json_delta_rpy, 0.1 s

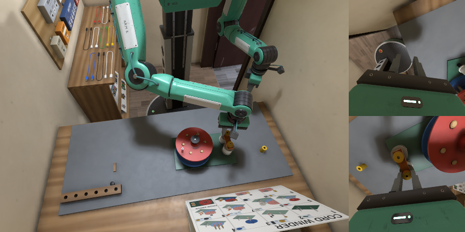R 539 63 122, -1 0 -100, -33 -95 0, 24. L 338 260 132, 0 0 -100, 82 -58 0, 35. Base. Camera 872 -260 851, -54 14 -83, 24 97 0

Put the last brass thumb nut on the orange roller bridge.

{"right": {"position": {"x": -0.3, "y": 0.1, "z": -1.8}, "grip": 0.11}}
